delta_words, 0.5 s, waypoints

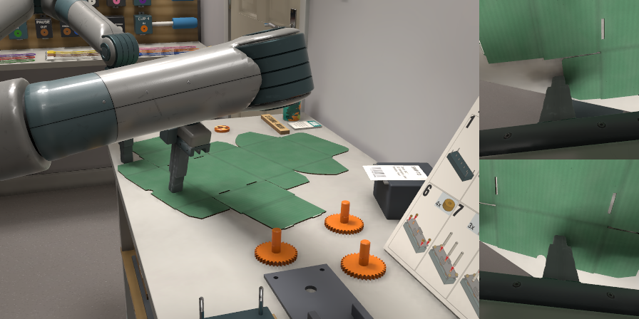R -133 486 1105, -16 97 20, 60 25 -76, 0. L -269 486 1274, 0 100 0, 63 0 -78, 0. Base. Camera 501, 0 36 93, 100 -1 0

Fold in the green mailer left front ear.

R down 7 tipaway 0 open 1 L right 18 up 46 near 21 tipaway 0 B500500500
